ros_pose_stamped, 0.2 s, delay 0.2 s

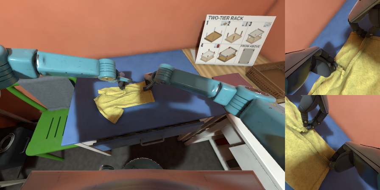R 562 -38 801, 0 0 -100, 93 36 0, 0, tips 14 44 121, 16 56 125, 4 54 123. L 547 119 814, -13 0 -99, -99 2 13, 0, tips 14 -47 121, 23 -54 124, 4 -54 124. Base. Head 0 55. Camera 166 0 1288, 57 0 -82, 0 -100 0
right_pose: {position: {x: 0.5617, y: -0.0379, z: 0.8009}, orientation: {x: -0.566, y: -0.824, z: 0.000, w: 0.001}}
right_gripper: {position: 0.0000}
right_thumb: {thumb_x: 0.0140, thumb_y: 0.0444, thumb_z: 0.1212}
right_index: {index_x: 0.0164, index_y: 0.0565, index_z: 0.1246}
right_middle: {middle_x: 0.0044, middle_y: 0.0538, middle_z: 0.1231}
left_pose: {position: {x: 0.5466, y: 0.1186, z: 0.8139}, orientation: {x: 0.700, y: -0.711, z: -0.046, w: 0.047}}
left_gripper: {position: 0.0000}
left_thumb: {thumb_x: 0.0137, thumb_y: -0.0466, thumb_z: 0.1206}
left_index: {index_x: 0.0228, index_y: -0.0537, index_z: 0.1240}
left_middle: {middle_x: 0.0045, middle_y: -0.0538, middle_z: 0.1237}
base: {forward: 0.0000, left: 0.0000, turn_left: 0.000}
head: {pan: -0.001, tilt: 0.960}

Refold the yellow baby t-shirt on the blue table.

right_pose: {position: {x: 0.5655, y: -0.0367, z: 0.8182}, orientation: {x: -0.566, y: -0.824, z: 0.000, w: 0.000}}
right_thumb: {thumb_x: 0.0190, thumb_y: 0.0694, thumb_z: 0.1082}
right_index: {index_x: 0.0197, index_y: 0.0344, index_z: 0.1147}
right_middle: {middle_x: 0.0049, middle_y: 0.0478, middle_z: 0.1204}
left_pose: {position: {x: 0.5496, y: 0.1196, z: 0.8346}, orientation: {x: 0.701, y: -0.712, z: -0.018, w: 0.019}}
left_thumb: {thumb_x: 0.0187, thumb_y: -0.0696, thumb_z: 0.1086}
left_index: {index_x: 0.0195, index_y: -0.0349, index_z: 0.1151}
left_middle: {middle_x: 0.0048, middle_y: -0.0441, middle_z: 0.1194}
base: {forward: 0.0000, left: -0.0001, turn_left: 0.000}
